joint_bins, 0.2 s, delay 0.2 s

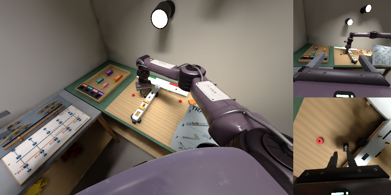R joints 80 19 -91 46 -77 -5 -55, 632 -187 64, 6 -1 -100, -14 -99 0, 29. L joints -32 66 45 93 -61 60 -136, 449 398 328, 48 -88 -7, -87 -48 11, 110. Torso joints 750. Base. Head -20 50. Camera 128 -25 656, 60 -22 -77, -35 -94 0

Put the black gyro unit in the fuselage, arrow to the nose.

128 123 127 116 127 133 124 67 128 128 128 128 128 128 128 255 128 128 128 128 128 128
